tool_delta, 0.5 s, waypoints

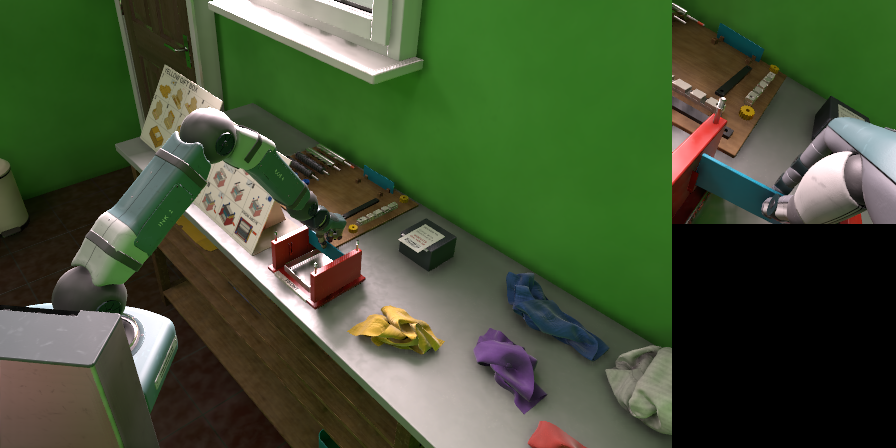R -4 931 1174, -13 98 16, 83 2 56, 0, tips 15 39 125, 16 52 126, 6 45 64. Base. Camera 1890, 1 59 80, 100 -2 0

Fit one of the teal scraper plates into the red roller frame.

R498502506500500500500t501503500i500499500m500499501 B500500500
